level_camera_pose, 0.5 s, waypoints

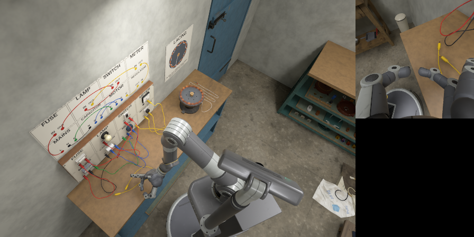R -105 1452 372, -57 66 -50, -49 21 84, 16, tips 0 -21 157, 30 123 159, 0 19 160, -30 123 159. Base. Camera 2381, 6 85 53, 100 -7 0
R474863343443566450451521584016t500500500i500500500m500500500r500500500 B500500500

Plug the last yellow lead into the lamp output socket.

R471867352431570482482507598016i500502499r500503497
